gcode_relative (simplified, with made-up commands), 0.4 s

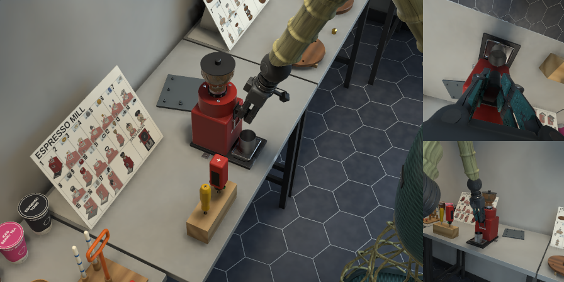R 641 -247 185, 32 -9 -94, 25 97 -1, 25. Base. Camera 482 972 1452, 14 -64 -75, -98 -22 0

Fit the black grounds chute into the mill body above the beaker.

G91 G1 X-0.6 Y-0.1 Z-8.4 A0.0 B0.0 C0.0 S15.4
